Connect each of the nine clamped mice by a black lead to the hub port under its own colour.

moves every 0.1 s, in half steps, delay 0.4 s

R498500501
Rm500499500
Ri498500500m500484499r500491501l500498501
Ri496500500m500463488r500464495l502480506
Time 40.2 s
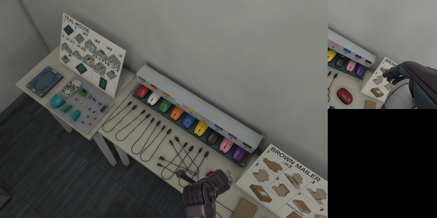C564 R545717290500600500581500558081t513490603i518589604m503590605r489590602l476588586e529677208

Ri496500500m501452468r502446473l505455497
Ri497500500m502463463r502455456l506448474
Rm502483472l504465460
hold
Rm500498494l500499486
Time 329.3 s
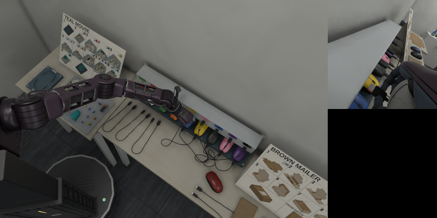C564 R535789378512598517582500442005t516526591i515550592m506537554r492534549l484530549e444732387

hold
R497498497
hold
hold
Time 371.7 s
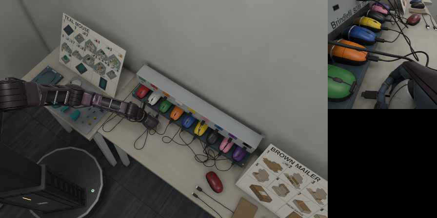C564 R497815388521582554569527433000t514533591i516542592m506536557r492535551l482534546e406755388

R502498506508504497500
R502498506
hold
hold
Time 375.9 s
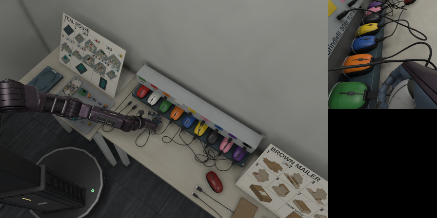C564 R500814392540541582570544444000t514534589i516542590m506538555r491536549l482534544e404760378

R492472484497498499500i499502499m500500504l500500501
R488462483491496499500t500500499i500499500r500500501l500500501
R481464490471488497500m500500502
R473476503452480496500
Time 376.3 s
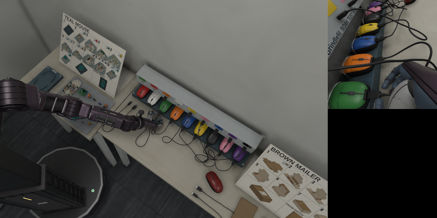C564 R500814392540541582570544444013t514521591i514558592m506537559r492534554l482532548e404761378

R469486513437474495500l500501501
R465492516432472494500
R464498519430470495500
R466504518430470495500
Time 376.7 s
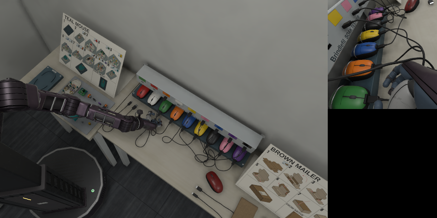C564 R498808389538546580572540443016t514520591i514560592m506536563r492534556l482532549e400761380

R471512519432470494500
R476518517437472495500
R483522517446476496500
R489526512456482496500
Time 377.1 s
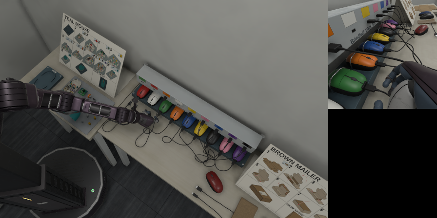C564 R492808391528575560583513445015t514520590i514559592m505536563r492534556l482533550e394761385

R496532508467488497500
R503532503478492497500
R504522501489494498500
R502508499496498499500
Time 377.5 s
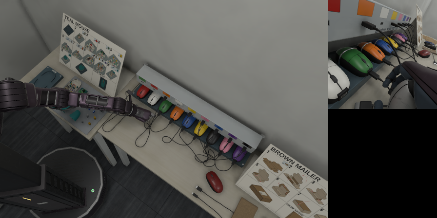C564 R487811393522593529591491461015t514520590i514559592m505536563r492534556l482533550e390760388

hold
R497498499
hold
hold
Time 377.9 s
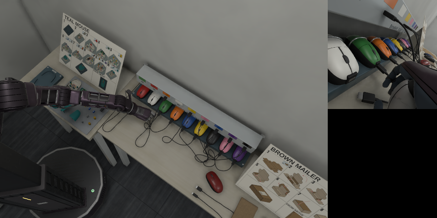C564 R487817394522596514594483469015t514520590i514559592m505536563r492534556l482533550e391759390

R499506509
R500514517502502499500
R500522519
R500524513499502498500
R499522504
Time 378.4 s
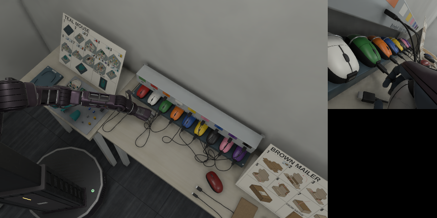C564 R487817394522597514594483469015t514520590i514559592m505536563r492534556l482533550e392759390

R496520501
R497512499
R497506499
hold
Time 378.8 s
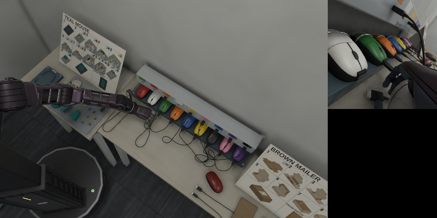C564 R488821396523596514593483468015t514520590i514559592m505536563r492534556l482533550e394757392

Rt500499501
hold
R499504498500500500500t500503501i500495500
Rt500504501
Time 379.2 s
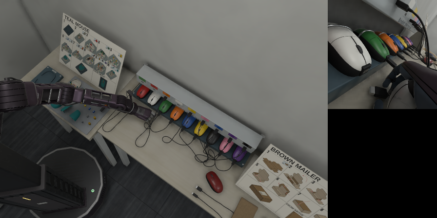C564 R488823397523596514593482468015t514521590i514559592m505536563r492534556l482533550e395756392

Ri500495500
Rt500503501i501495500
Ri501495500
Rt500498501i501495500
Rt500502499i501496497m500500499r500500499
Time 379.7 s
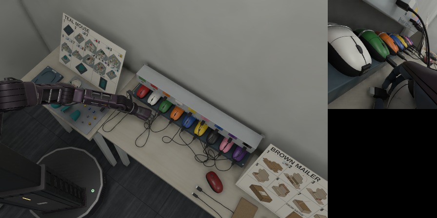C564 R488823397523596514593483468011t514523590i514555592m505536563r492534556l482533550e395756392

Rt501513495i502487492m500500498r500500498l500500498
Rt502522489i504481486m500500497r500500497l501500498
Rt503523488i505480486m500500497
Rt503525486i505478485m500500497r500500498l501500498
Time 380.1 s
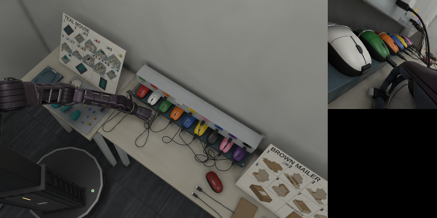C564 R488823397523596514593482468008t515523590i515551592m505536563r492534556l482533550e395756392

Ri505478484m500500497r500500498
Rt503524485r500500498l500500498
Rm500500497r500500498l500500498
hold
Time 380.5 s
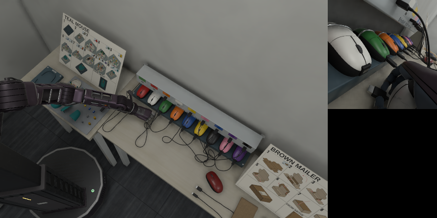C564 R488823397523596514593482468005t515525590i515550591m506536559r492534553l482533548e395756392

Rt503524484m500500498r500500498l502497503
Rl502497503
hold
Ri505477482l501499502
hold
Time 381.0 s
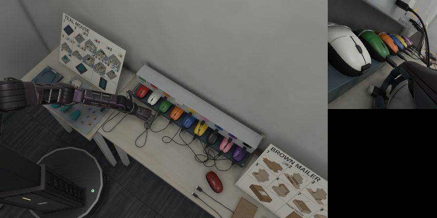C564 R488823397523596514593482468005t515526590i515550592m506537555r492533551l482533546e395756392

Rl501500501
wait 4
R494494502
R489482504
R477466512501502502500
R464450523503506503500e458480542
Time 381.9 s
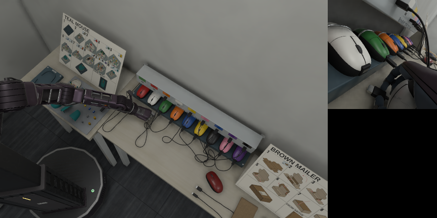C564 R488823397523596514593482468005t515526590i515551592m506537555r492534550l484530549e395756392

R458430536505514507500e458458568
R459416546506520511500e467436586
R463406551507524513500
R465404551507524513500
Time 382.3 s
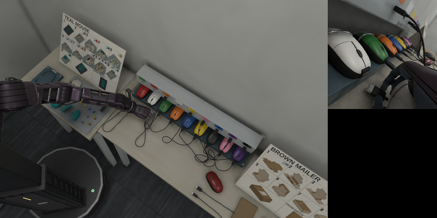C564 R485820398522596514593483467005t517526591i515550592m506537555r492534550l484530549e392757393

R464404549507524513500
R467414545505522513500
R480436545504516511500
R496462542503510508500
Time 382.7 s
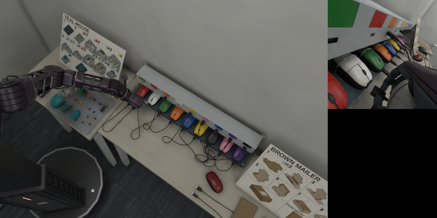C564 R478804407518597516589491455004t517526591i515550592m506537555r492534550l484530549e385746407

R508486535
R514500527
R510504518
hold
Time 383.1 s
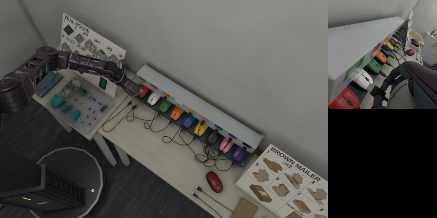C564 R473790416512598517583499444004t517526591i515550592m506537555r492534550l484530549e382731419

R498500501
hold
hold
hold
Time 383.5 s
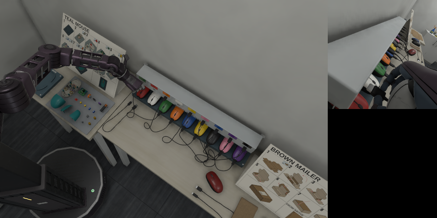C564 R475789421512598517582500443004t517526591i515550592m506537555r492534550l484530549e384728421

R500498500496500495500
R503498501491500493500
R502498506
R504498505
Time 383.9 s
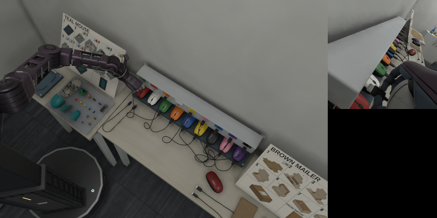C564 R475789421512598517582500443004t517526591i515550592m506537555r492534550l484530549e385729420

R504498505499500498500
R503498503499502498500
R502500506500506500500
R503498509500510500500
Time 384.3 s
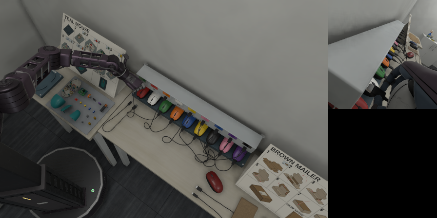C564 R475789421515598513582495443004t517526591i515550592m506537555r492534550l484530549e384730420

R505498509500510500500
R505498509500510500500
R505498507
hold
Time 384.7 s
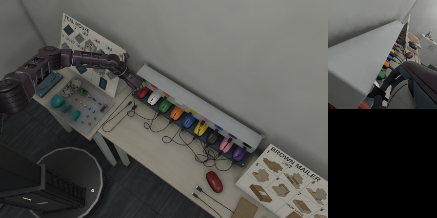C564 R476789422515598512581495441004t517526591i515550592m506537555r492534550l484530549e385730420

hold
hold
R501500504503500497500
R501500504507500495500
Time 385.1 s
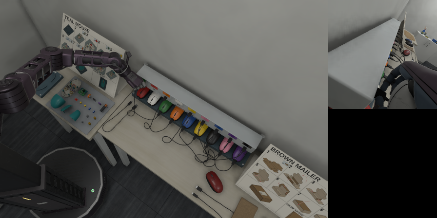C564 R477789423516598511578495437004t515526591i515550592m506537555r492534550l484530549e387730419

R499500504512500492500
R499500504516500490500
R499500504517500488500
R499500504517500488500
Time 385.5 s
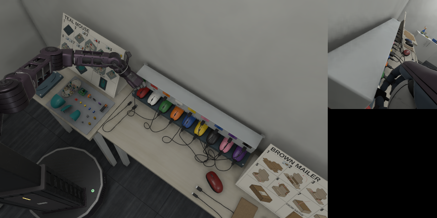C564 R477789423517598512577494437004t514526591i515550592m506537555r492534550l484530549e387730419

R499498504515500488500e489500500
R501498502512500492500
R501498504508500493500
hold
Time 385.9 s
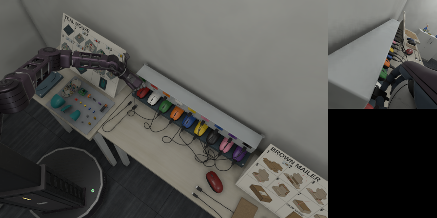C564 R477789423523595521577496436004t514526591i515550592m506537555r492534550l484530549e384731419

hold
hold
hold
R499500504
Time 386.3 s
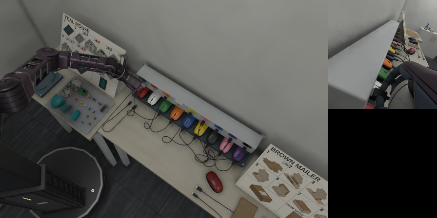C564 R477789424528592527577496436004t514526591i515550592m506537555r492534550l484530549e382731419

R502500506
R503500509502502499500
R504498511
R505498513
